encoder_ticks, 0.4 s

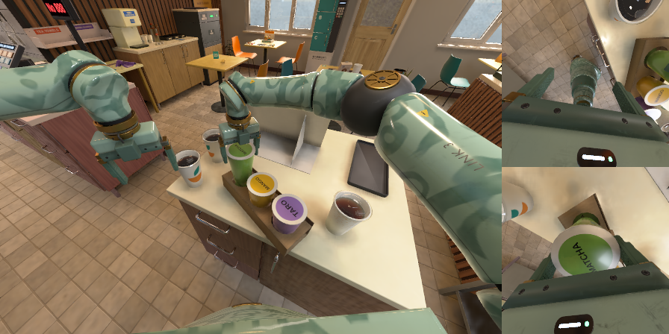R joints 102 -1 -111 57 -98 93 7, 534 2 191, 1 0 -100, 32 -95 0, 99. L joints 112 51 -104 112 -111 105 45, 410 230 257, 0 -1 -100, 31 -95 1, 110. Torso joints 493. Base. Camera 107 -5 565, 70 -5 -71, -6 -100 0
3204,2039,784,2691,932,3107,2129,99,3318,2627,870,3328,789,3243,2559,110,493,0,0,2048

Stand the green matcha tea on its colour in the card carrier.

3142,2033,772,2679,913,3052,2152,95,3318,2628,870,3330,789,3243,2560,110,493,0,0,2048
